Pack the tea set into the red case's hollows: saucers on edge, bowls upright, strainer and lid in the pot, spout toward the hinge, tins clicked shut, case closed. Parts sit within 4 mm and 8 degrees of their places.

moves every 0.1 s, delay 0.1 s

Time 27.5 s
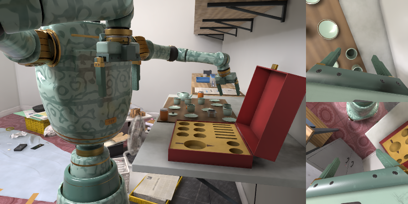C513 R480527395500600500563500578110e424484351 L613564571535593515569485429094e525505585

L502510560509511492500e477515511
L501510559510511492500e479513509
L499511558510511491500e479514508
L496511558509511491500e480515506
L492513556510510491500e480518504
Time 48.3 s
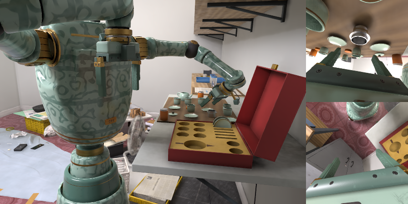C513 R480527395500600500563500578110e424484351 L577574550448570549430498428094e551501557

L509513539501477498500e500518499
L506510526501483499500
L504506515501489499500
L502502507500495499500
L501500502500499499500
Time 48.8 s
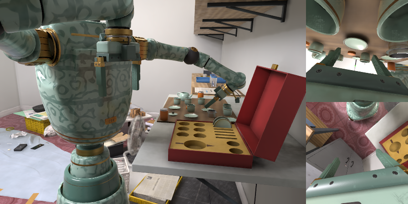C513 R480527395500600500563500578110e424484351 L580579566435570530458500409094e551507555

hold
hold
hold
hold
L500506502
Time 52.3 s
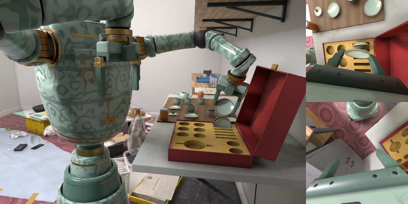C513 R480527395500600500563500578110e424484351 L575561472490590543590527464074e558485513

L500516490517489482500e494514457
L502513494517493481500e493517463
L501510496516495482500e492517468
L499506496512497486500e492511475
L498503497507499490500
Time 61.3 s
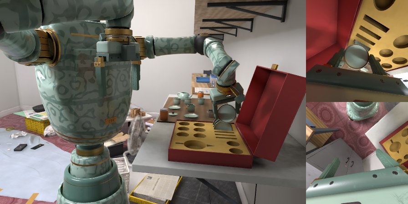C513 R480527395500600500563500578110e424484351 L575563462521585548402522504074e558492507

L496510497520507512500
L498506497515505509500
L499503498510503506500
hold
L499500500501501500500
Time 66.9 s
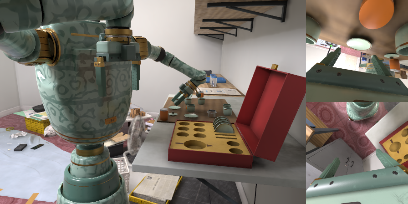C513 R480527395500600500563500578110e424484351 L532578579430571494509500400094e508505594

L502506500
L503512500
L502513500
L500512501
L500510500
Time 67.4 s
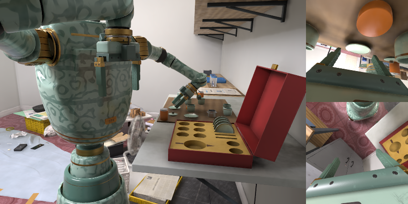C513 R480527395500600500563500578110e424484351 L532583579429570494509500400094e510507593

L500507500499500499469
L500504500
hold
hold
L500499499
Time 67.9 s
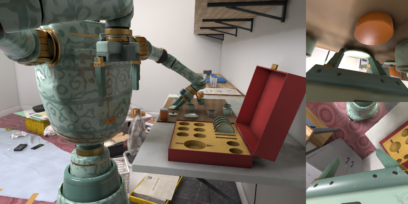C513 R480527395500600500563500578110e424484351 L532586579430571493509500400074e511508593

L500492497501499500500
L501484492502499499500
L504479479504497497500
L508477466506495496500e501494502
L512477457508493494500
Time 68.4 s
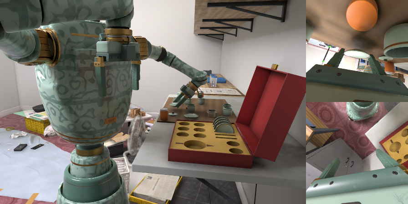C513 R480527396500600500563500578110e424484351 L534579572433574495513504401074e510505594

L515479452510492493500
L517482449511492492500
L519484448511492491500
L521486449512491491500
L521488449512491490500
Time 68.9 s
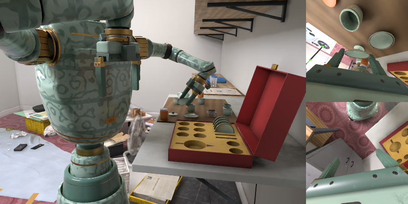C513 R480527395500600500563500578110e424484351 L545568543446584504531524408074e523500587

L520490448512491490500
L519490448512490489500
L519491447512490488500
L517491447512490488500
L515491447512490487500e534490452
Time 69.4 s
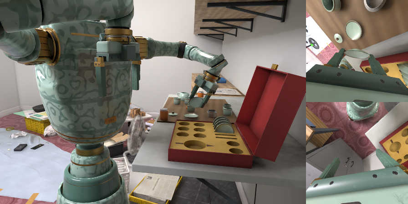C513 R480527395500600500563500578110e424484351 L556563514463591518552536423074e544498567

L514492446512490486500
L514491446513489486500
L512491446513489486500
L511492447512490485500
L511492447512490484500
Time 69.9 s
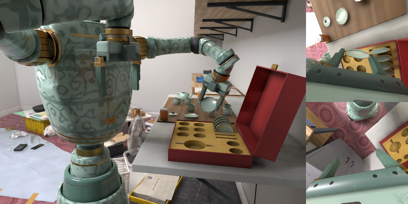C513 R480527395500600500563500578110e424484351 L564559484482592536575536445074e558490533

L510493447512489483500
L509495448513489481500
L508502453514489480500
L508509461513489480500
L508517473512490481500e480521444
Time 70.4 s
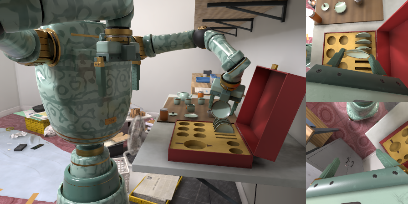C513 R480527395500600500563500578110e424484351 L569558459501583555593520468074e555485499

L508522484512491483500e480529457
L506521492509493487500e485528471
L504516497506496491500e491523485
hold
L501502502
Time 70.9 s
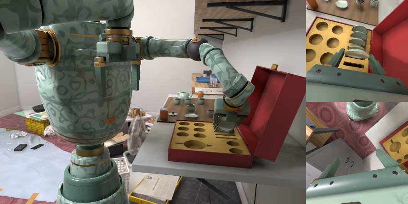C513 R480527395500600500563500578110e424484351 L572568452512571570598500482074e546499477

hold
hold
L500503502501500499500
L499507503502501499500
L499511502502501500500
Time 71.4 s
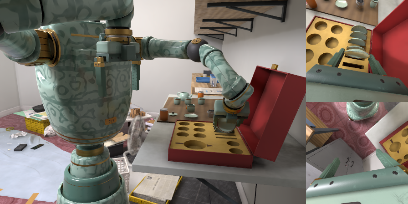C513 R480527395500600500563500578110e424484351 L572569453513570570598500482074e546499477

L500514501
L500515499
L499514498
L499511499
L500509501
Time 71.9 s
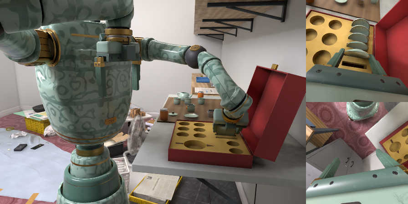C513 R480527395500600500563500578110e424484351 L572577452513569571598500481074e544507475

L500504501
hold
hold
L500500500500500500510
L500500500500500500509
hold
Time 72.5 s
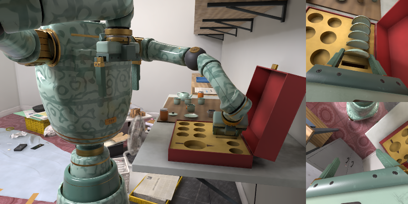C513 R480527395500600500563500578110e424484351 L572578452513569571598500481076e544508475

hold
L499498501
L499488501
L500477501
L500472501
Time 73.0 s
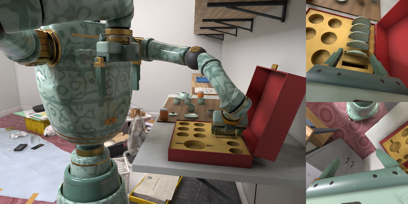C513 R480527395500600500563500578110e424484351 L572575452514569571598500481083e545503476

L500473503498500501500
L501479512494498502500
L501487523490497503500
L501493537484496505500
L499496547478495506500
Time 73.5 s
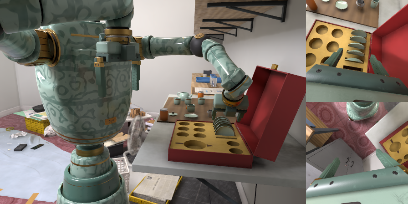C513 R480527395500600500563500578110e424484351 L572564460510577563599501483083e555491495

L497497552475495506500
L495499554474495506506
L494501555473495506500
L492503555473495506511
L490504554473495505500
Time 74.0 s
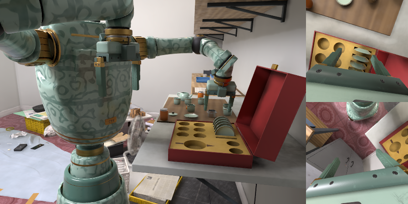C513 R480527395500600500563500578110e424485351 L570563485498597524599504490089e557493541

L489505553473495503500
L487508552473495502500
L484511550473494501500
L482513548473494500500e423508551
L481516546473494498500e421516538
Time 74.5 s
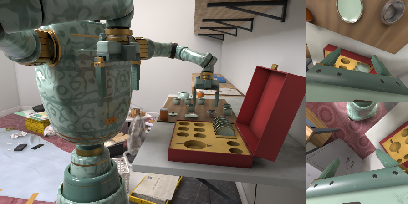C513 R480527395500600500563500578110e424484351 L562568516494594467600505498094e516501591

L480518540474493497500
L481519533477493497500
L485516523483495497500
L489512514489497497500
L494506507495499498500
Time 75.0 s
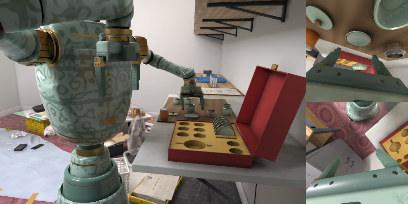C513 R480527396500600500563500578110e424484351 L552577534505573431600501508094e486513598

hold
hold
hold
L501506500500500501500
L501513500
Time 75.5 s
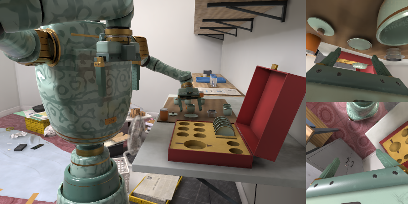C513 R480527395500600500563500578110e424484351 L551579535506571430600500509094e485514598

L501514500e503508498
L500513500e500509498
L500511501
L500508501500500500470
hold
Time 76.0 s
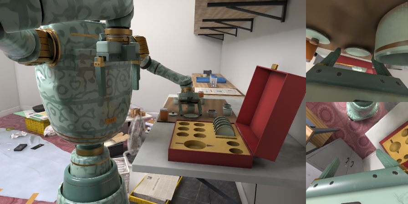C513 R480527395500600500563500578110e424484351 L552586535506571429600501509094e487518597

L500501500
hold
L500499500
L501490497501500500500
L503480492501501500500
L507473480502503501500
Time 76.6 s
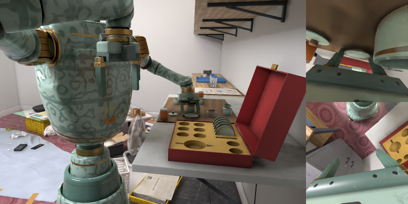C513 R480527396500600500563500578110e424484351 L552585534506571430600501509074e487516597

L511470467503505502500
L515470458503506502500e541487494
L518472453503507501500
L520475451502507501500
L522480450502507501500
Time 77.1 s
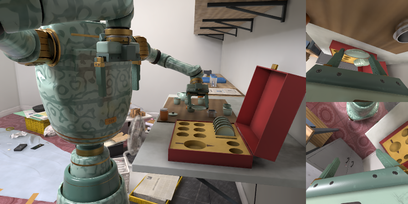C513 R480527395500600500563500578110e424484351 L560568513496575434600503498074e512506593

L527486452502507501500
L531491453501508501500
L531496458501508499500
L527499462501507496500
L515499464502506495500
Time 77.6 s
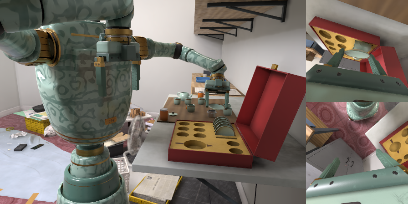C513 R480527395500600500563500578110e424484351 L576563488486577438598505483074e540498572

L502498464504506495500
L491496459508506497500
L484495452514505499500
L483496452520503498500e525476441
L485497457524501496500e520468431
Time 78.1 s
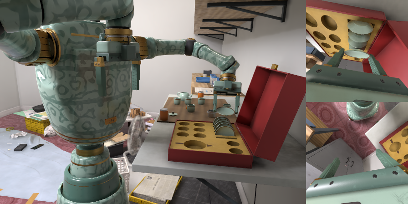C513 R480527396500600500563500578110e424484351 L575562467483585451596503473074e552494555

L490499467526499494500e513474428
L496502477527498492500e506483431
L500504484526497491500e500489435
L503504489526497491500e495495439
L504503492527497492500e492506441
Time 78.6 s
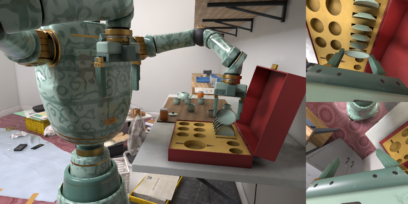C513 R480527395500600500563500578110e424484351 L572563450496600502597505478074e557482511

L503504495528497493500e489516442
L501505495528498493500e484520442
L500504495527499494500e479524444
L497505495525499494500e476531449
L495507496523500494500e473534455
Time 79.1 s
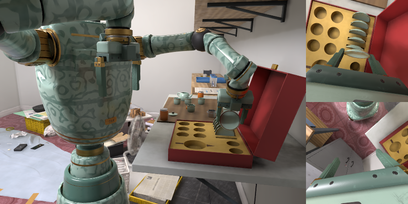C513 R480527395500600500563500578110e424484351 L573565447505588547599503483074e551490486

L495507498517501495500e477526467
L496506499511501496500
L497504501506500498500
hold
hold
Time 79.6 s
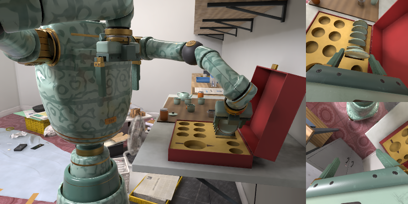C513 R480527395500600500563500578110e424484351 L571567445512571570599500483074e540502470

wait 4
L500499501
hold
hold
hold
L499503501500501500500
L499507502501502500500
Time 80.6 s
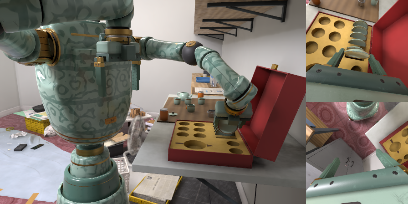C513 R480527395500600500563500578110e424484351 L571568445512571570599500484074e540502470

L499511501e499513501
L500514500e498516500
L500515500e496515498
L499514498
L499511499
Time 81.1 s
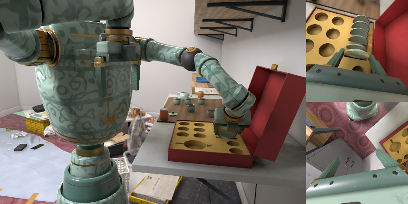C513 R480527395500600500563500578110e424484351 L571575445513570570598500482074e538510469

L500508500
L500505500
hold
hold
L500499501
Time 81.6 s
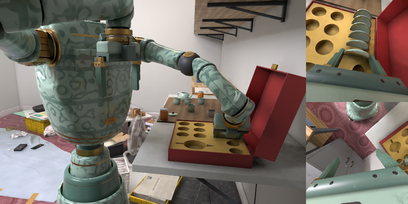C513 R480527395500600500563500578110e424484351 L571578445513570570598500482074e537512468

hold
hold
L500499500500500500510
L500499500500500500509
L499498501
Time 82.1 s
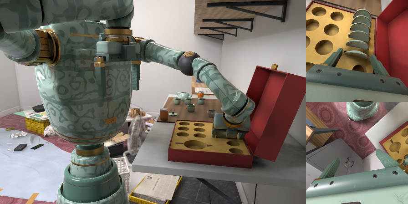C513 R480527395500600500563500578110e424484351 L571578445513570570598500482084e537512468

L499488501
L500477501
L500473501
L501474504
L503480513499500501500
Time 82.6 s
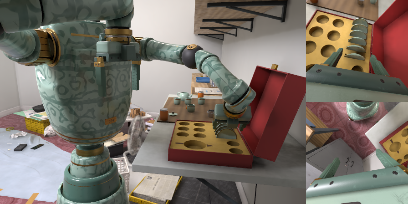C513 R480527395500600500563500578110e424484351 L571569445513570570598500482083e541505470

L507488525498500502500
L510495540496500503500
L512499552495500504496
L512499558494500503500
L511500559494500502500
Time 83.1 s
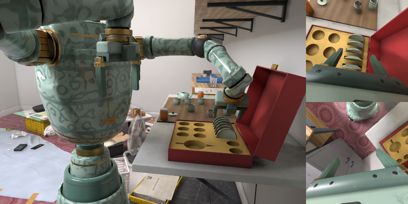C513 R480527395500600500563500578110e424484351 L576564468511576564598503480079e556494498

L511500559494500502500
L512501559493500502493
L513502559494500502500
L514503558495500501500
L515504558495499501500
